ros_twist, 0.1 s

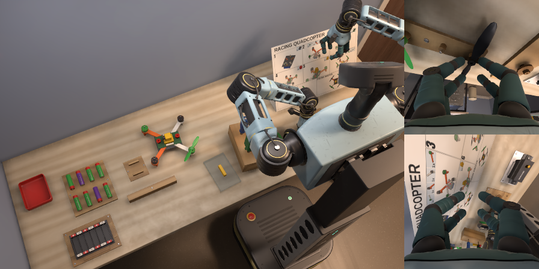R 424 -278 269, 0 0 -100, -96 -27 0, 22, tips 19 -19 131, 19 19 131, -19 19 131, -19 -18 131. L 216 -107 36, -32 -13 -94, 38 -93 0, 22, tips 18 19 131, 19 -19 131, -19 -19 131, -19 19 131. Base. Camera -275 679 1477, 42 -23 -88, -44 -90 3

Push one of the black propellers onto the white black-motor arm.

right_twist: {linear: {x: 0.000, y: 0.000, z: 0.000}, angular: {x: 0.00, y: 0.00, z: 0.00}}
right_gripper: {position: 0.022}
right_thumb: {thumb_x: 0.000, thumb_y: 0.000, thumb_z: 0.000}
right_index: {index_x: 0.000, index_y: 0.000, index_z: 0.000}
right_middle: {middle_x: 0.000, middle_y: 0.000, middle_z: 0.000}
right_ring: {ring_x: 0.000, ring_y: 0.000, ring_z: 0.000}
left_twist: {linear: {x: 0.000, y: 0.000, z: 0.000}, angular: {x: 0.00, y: 0.00, z: 0.00}}
left_gripper: {position: 0.020}
left_thumb: {thumb_x: 0.000, thumb_y: -0.026, thumb_z: 0.000}
left_index: {index_x: 0.000, index_y: 0.030, index_z: 0.002}
left_middle: {middle_x: 0.000, middle_y: 0.031, middle_z: 0.001}
left_ring: {ring_x: 0.000, ring_y: -0.027, ring_z: 0.000}
cmd_vel: {linear: {x: 0.000, y: 0.000}, angular: {z: 0.00}}
